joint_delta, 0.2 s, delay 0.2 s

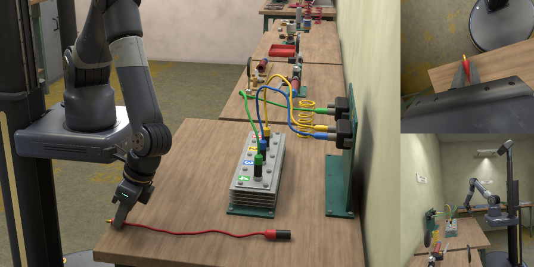R joints 50 55 90 -21 52 147, 264 -341 17, -38 1 -93, 2 100 1, 14. Torso joints 492. Base. Camera 673 -1360 659, -20 91 -37, 98 21 0

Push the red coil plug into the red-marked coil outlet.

R501430516508536442486 B500500500
